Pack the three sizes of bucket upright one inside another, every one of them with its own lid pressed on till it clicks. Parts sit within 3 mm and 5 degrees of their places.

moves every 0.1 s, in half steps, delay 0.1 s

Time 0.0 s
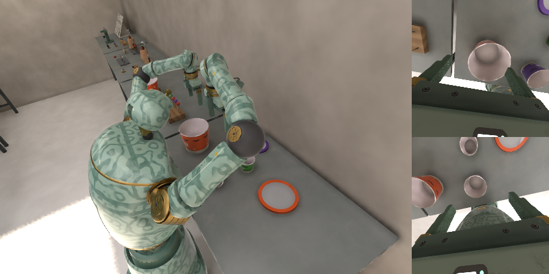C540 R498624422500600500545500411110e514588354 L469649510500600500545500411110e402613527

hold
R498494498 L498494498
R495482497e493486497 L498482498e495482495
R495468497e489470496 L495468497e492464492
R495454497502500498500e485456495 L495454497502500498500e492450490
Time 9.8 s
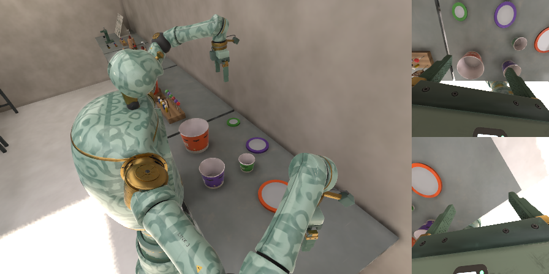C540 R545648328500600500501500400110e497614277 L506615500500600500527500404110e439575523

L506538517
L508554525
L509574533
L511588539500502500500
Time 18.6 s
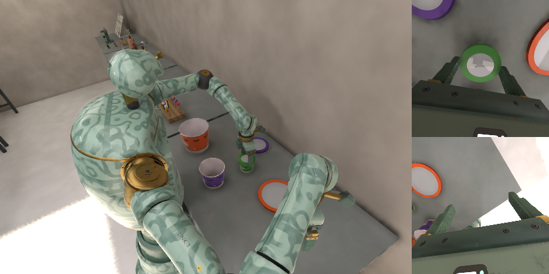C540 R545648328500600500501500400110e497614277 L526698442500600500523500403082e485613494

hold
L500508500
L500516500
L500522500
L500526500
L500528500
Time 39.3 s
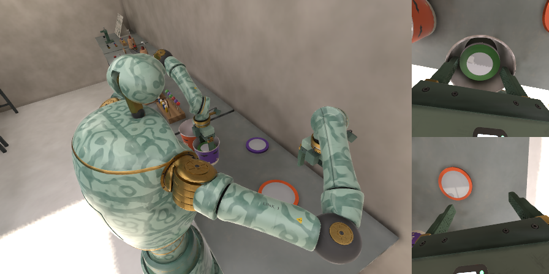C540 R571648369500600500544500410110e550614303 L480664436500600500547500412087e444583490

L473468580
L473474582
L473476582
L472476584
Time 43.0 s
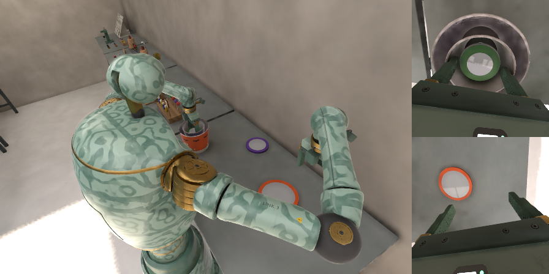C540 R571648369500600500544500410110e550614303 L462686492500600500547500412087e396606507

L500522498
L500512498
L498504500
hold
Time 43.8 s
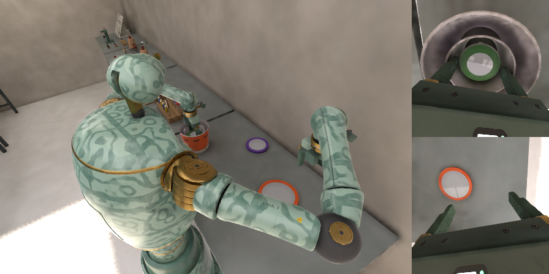C540 R571648369500600500544500410110e550614303 L461692492500600500547500412087e397608508

L500510500
L500506500
L500504500
hold
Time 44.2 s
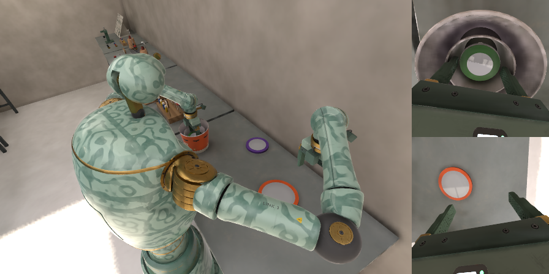C540 R571648369500600500544500410110e550614303 L462694493500600500547500412087e398609508

hold
L500500498500500500490
L500500498500500500490
L498500500500500500490
L498500500500500500487
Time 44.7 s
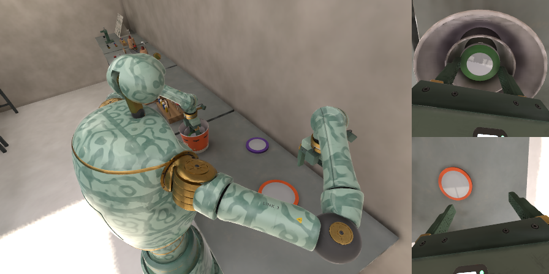C540 R571648369500600500544500410110e550614303 L462694492500600500547500412077e398610508

hold
hold
L500498500
L500488500
L500476500
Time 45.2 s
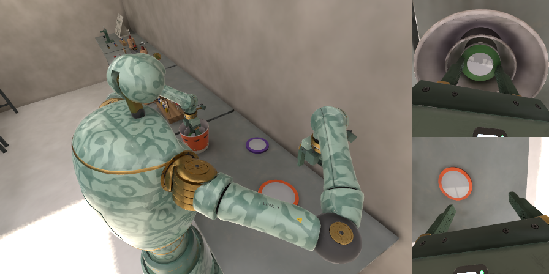C540 R571648369500600500544500410110e550614303 L462694493500600500547500412064e398610508

L500456498
L500438498
L498430498
L498434500
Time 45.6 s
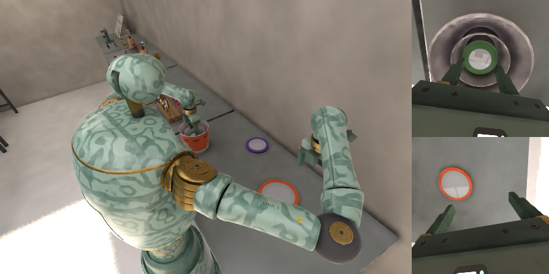C540 R571648369500600500544500410110e550614303 L462686492500600500547500412064e396606507

L500450500
L500468500
L500484500
hold
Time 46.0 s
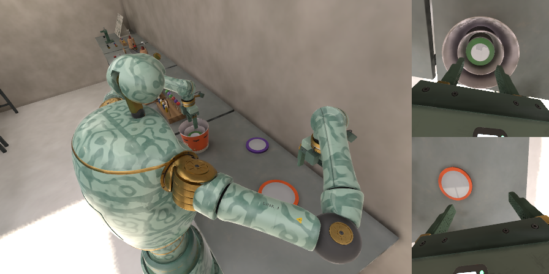C540 R571648369500600500544500410110e550614303 L462675492500600500547500412064e394601507

hold
L498500498
L498500498500500500476
L496508499
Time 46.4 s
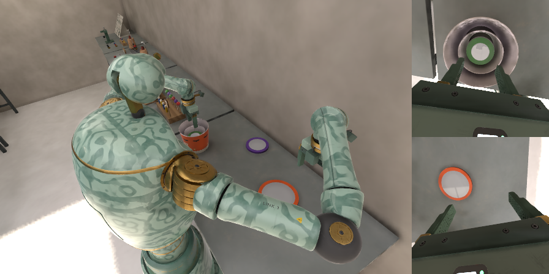C540 R571648369500600500544500410110e550614303 L462674492500600500547500412061e394601507

L494520499e498502500
L488540501
L486554501
L487562499
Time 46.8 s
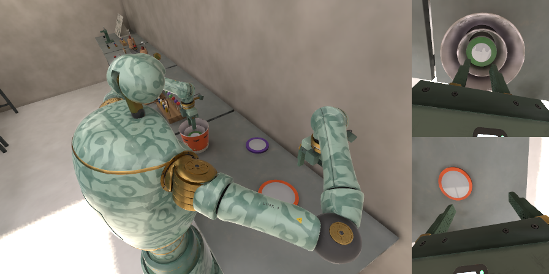C540 R571648369500600500544500410110e550614303 L460680493500600500547500412040e393602507

L494558499
L498544500
L500532500
L500522500
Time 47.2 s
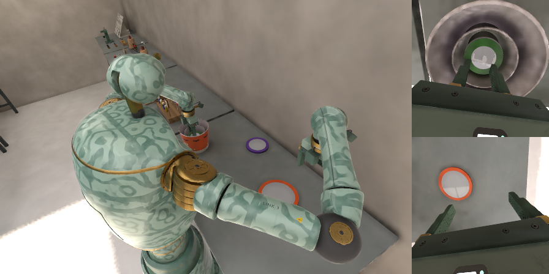C540 R571648369500600500544500410110e550614303 L459691492500600500547500412040e394608507

L500516498
L500510500
L500506500
L500504498
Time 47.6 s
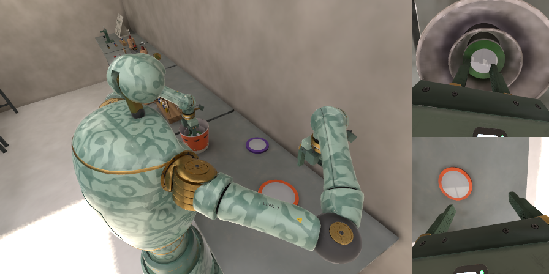C540 R571648369500600500544500410110e550614303 L459695493500600500547500412040e395610507

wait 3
L500500500
hold
L502500500
L502498500
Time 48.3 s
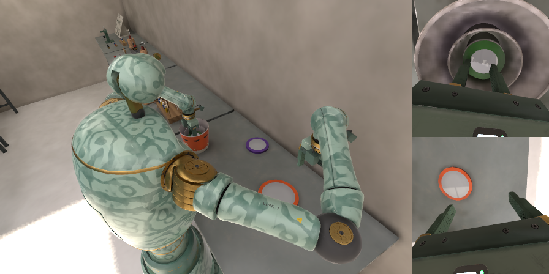C540 R571648369500600500544500410110e550614303 L459695492500600500547500412040e395610507

L500494500
L500484500
L500474500
L502456500
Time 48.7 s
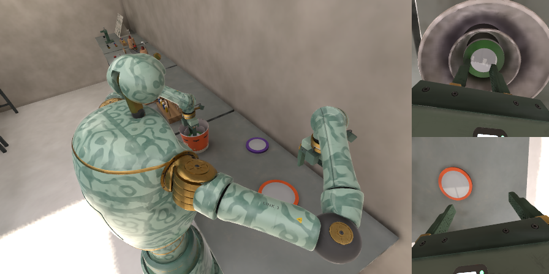C540 R571648369500600500544500410110e550614303 L459693492500600500547500412040e395609507

L502438500
L506430499
L510432500
L510448500
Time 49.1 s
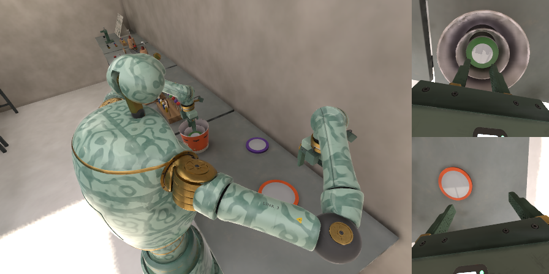C540 R571648369500600500544500410110e550614303 L460680492500600500547500412040e393604507

L508466498
hold
L500496500
hold
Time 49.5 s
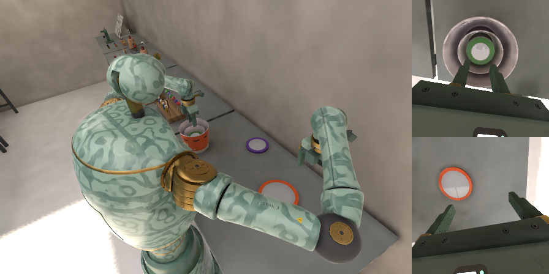C540 R571648369500600500544500410110e550614303 L462674492500600500547500412040e394601507

hold
B500499502
B498495511
B495488524
B493484532
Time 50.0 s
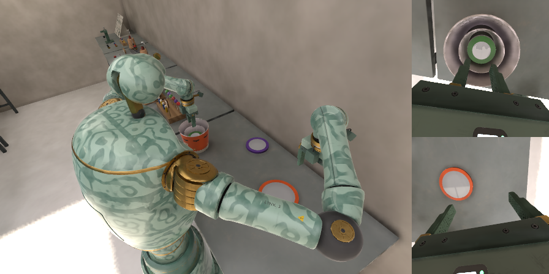C540 R572648371500600500546500411110e551614304 L460675492500600500549500413040e393601506

B494486527
L500498498
hold
hold
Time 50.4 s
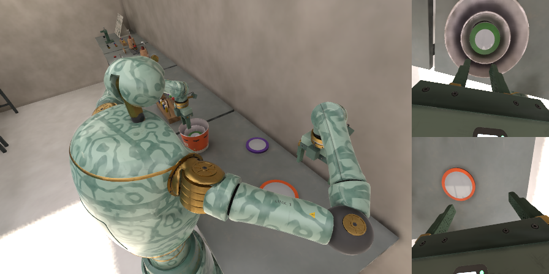C540 R573648375500600500551500414110e557614307 L454674488500600500554500416040e385601498

hold
hold
R500498498
Re502504502 L500498500e498504500
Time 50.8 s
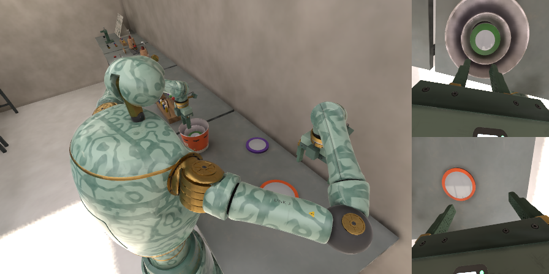C540 R573648375500600500551500414110e557614307 L454674489500600500554500416040e385600498

Re505508503 Le497510503
R500498500e507514503 Le495516503
Re507518505 Le495518503
Re507520505 Le495520503
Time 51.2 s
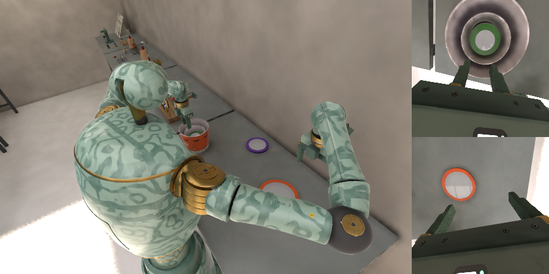C540 R573648375500600500551500414110e558615308 L454674489500600500554500416040e385602499

Re507518505 Le497520503
R500500498e507516505 L498500500e497518503
R500502500e505512503 Le499514504
hold
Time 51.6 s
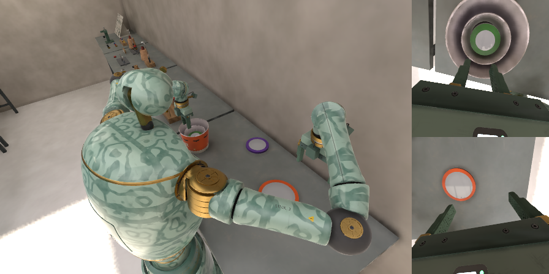C540 R573648375500600500551500414110e559619309 L454674489500600500554500416040e384607499

hold
hold
hold
hold
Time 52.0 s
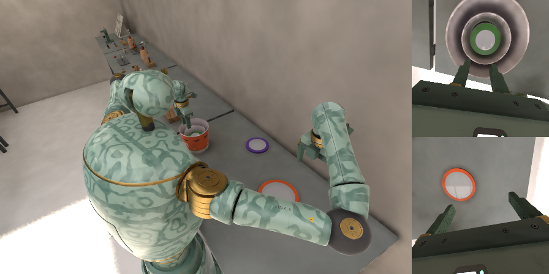C540 R573648375500600500551500414110e559620309 L454674489500600500554500416040e384607500

R497504507500500500460 L504494499
R495510515500500500460 L510486500
R494520530502498498460e507504521 L528484504
R494530546502498498470e511510530 L544486506502498498500
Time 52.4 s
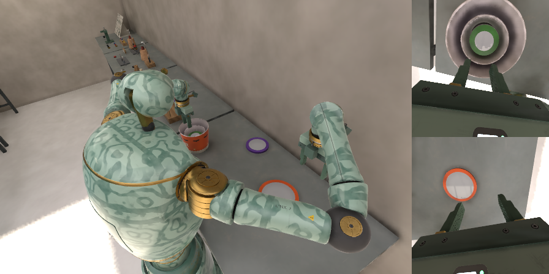C540 R572649377500600500551500414056e560620310 L456673489500600500554500416040e385607500

R493540561502498498500 L566494510503498495500
R492550574503498497500 L581500513503498495500
R490552584505496495500 L591504514503498495500
R489554587505496495500 L595510513505498493500
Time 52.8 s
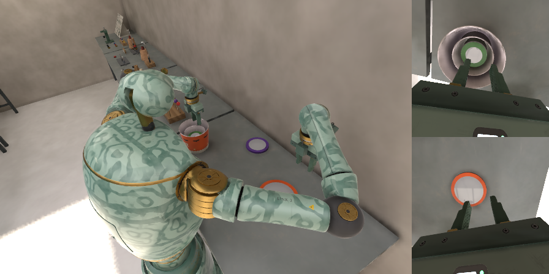C540 R571659391502600502553500415040e563624320 L470672492502600502555500417040e397605501

R487556587505496495500 L598512515505496493500
R489556587505496495500 L600512516504496491500
R489556587505496493500 L600512516504496491500
R489556587505496493500e489554576 L598512515506496490500
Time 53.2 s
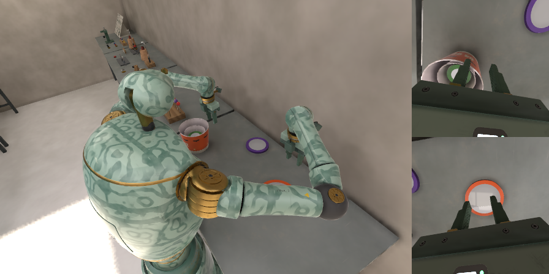C540 R569671410506600504555500417040e564633335 L491674495506600505557500418040e415606500

R489556587506496492500 L598512515506498492500
R489556587506496492500 L598514515506498492500
R489554589507496494500 L596518515504496491500
R489554589505496495500 L591530514504496491500
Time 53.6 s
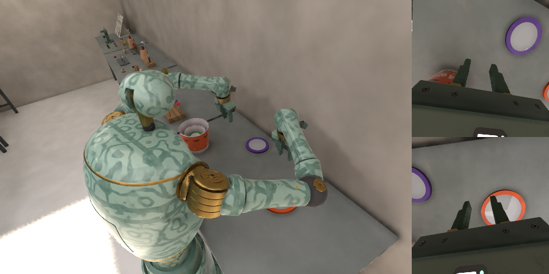C540 R566683428510599507558500418040e561643351 L512677498511599508559500419040e433610495

R489554589505496493500e456546578 L581548514505498493500
R491554586505496493500 L571562513506498492500
R488554585505496495500 L551574509
R489550578505498495500 L532578507503498495500
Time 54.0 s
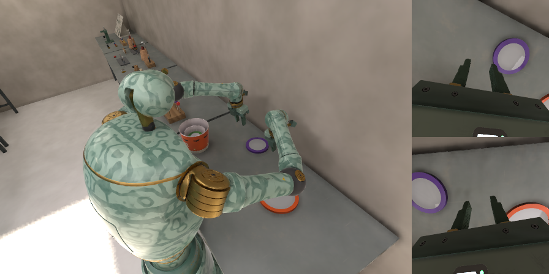C540 R564694447513599510560500420040e552651368 L528688501515598511561500421040e448619486

R491542568505498495500 L517572504
R494532555 L507558503
R496522538 L502540500
R497514523502500498500 L500526500
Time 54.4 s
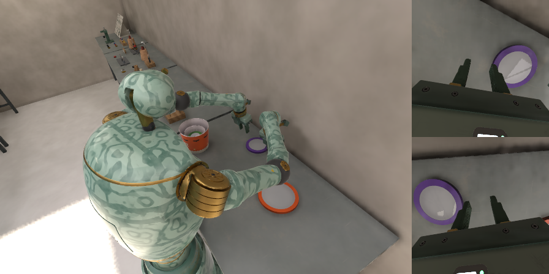C540 R563703460515598512561500421040e544653381 L532702502516598512561500421040e454630480

R500506510
L500502498502500500500
hold
hold
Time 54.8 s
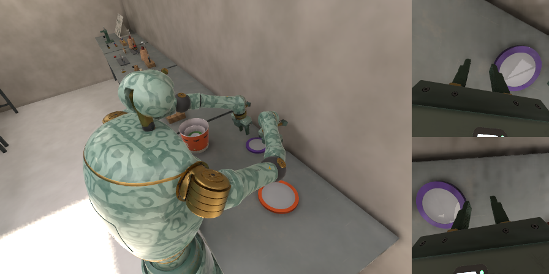C540 R562705462516598512561500421040e542653384 L532705502516598513561500421040e455632479

R500506500 L498508500
R502512502 L498516498
R500522502 L499526496
R498526502502500500500 L501530496
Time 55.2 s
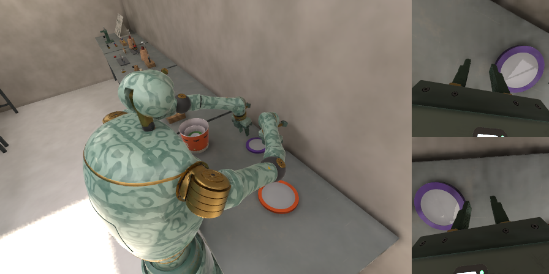C540 R563706463516598512561500421040e541653384 L532707502516598513561500421040e455633479

R498522502 L501528496
R497514503 L501520496
R495506505 L503508495
R494502508 L505502493
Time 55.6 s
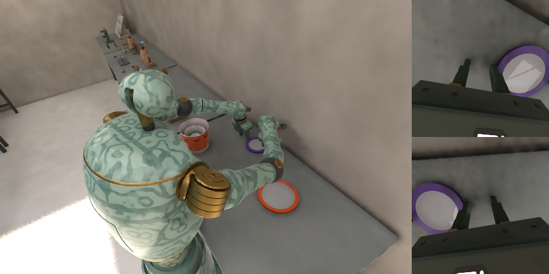C540 R562711463516598513561500421040e540655385 L532712501516598513561500421040e456636476

R494498508 L506498490
R492498508 L506498490
L505498493
hold
